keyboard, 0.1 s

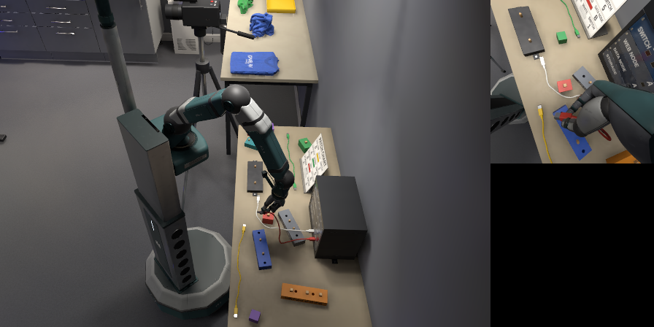R 103 1261 913, -63 75 -22, 65 65 39, 1, tips 15 35 124, 16 57 125, 7 45 63. Base. Camera 1423, 1 73 69, 100 -2 0

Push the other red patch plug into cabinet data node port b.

> d5 r5 w4 k1 e4 l1 x1
